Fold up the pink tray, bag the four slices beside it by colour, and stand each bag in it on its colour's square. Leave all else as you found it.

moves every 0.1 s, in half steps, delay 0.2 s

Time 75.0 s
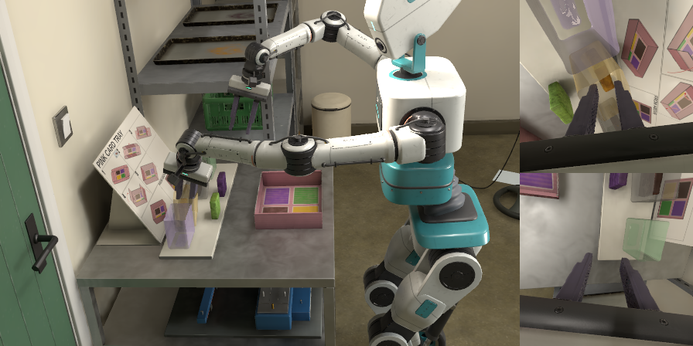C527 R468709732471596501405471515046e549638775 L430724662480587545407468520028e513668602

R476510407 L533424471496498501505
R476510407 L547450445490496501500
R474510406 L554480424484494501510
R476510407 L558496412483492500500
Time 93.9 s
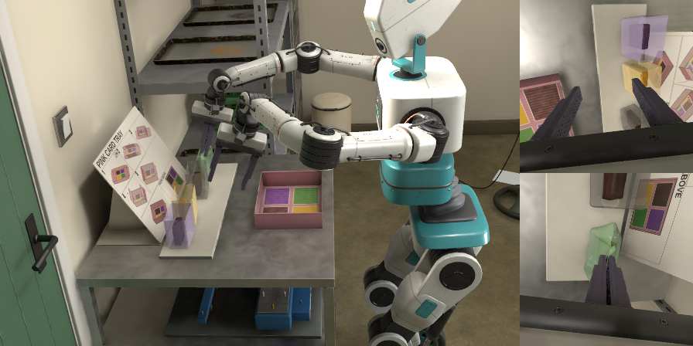C527 R438726733471596503405471508002e530654752 L463708645465593514407464500084e524650570

R537434495500500494500
R562448493499500493500e530448540
R581472489497500491500
R588490483499500490500
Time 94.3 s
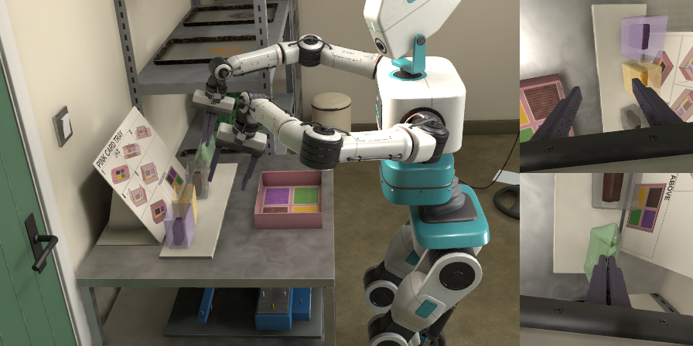C527 R442715732472596503404472508002e532649754 L463708645465593514407464500084e524650570

R587498473500500492500
R583502460499502493500
R580502454499502493500
R578502451499500493500
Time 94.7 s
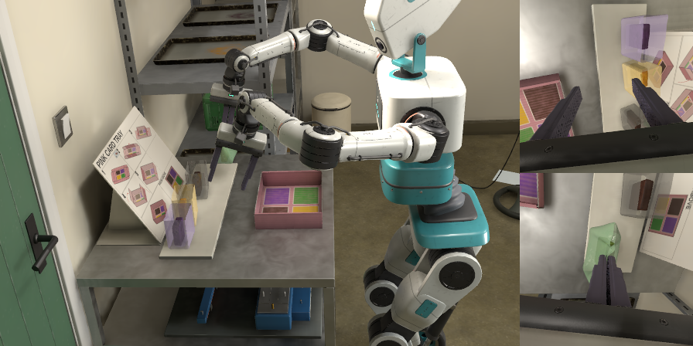C527 R462711727477597502403477508002e542639766 L463708645465593514407464500084e524650570

R576502450e517478506
R578502451499500496500
R578502451497500494500
R578502451499500493500
